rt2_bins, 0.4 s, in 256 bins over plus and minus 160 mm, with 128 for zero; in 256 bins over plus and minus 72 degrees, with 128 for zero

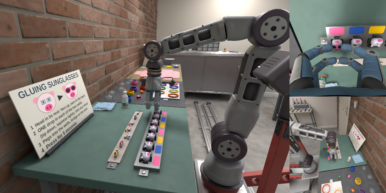R 607 -47 36, 0 0 -100, 0 100 0, 18, tips 18 -18 131, 18 16 131, -18 10 129, -18 -10 129. Camera 522 652 332, 17 -93 -32, -98 -18 1

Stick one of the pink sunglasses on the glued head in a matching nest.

0 128 128 124 128 128 128 249 128 128 128 128 128 128 128 128 128 128 128 128
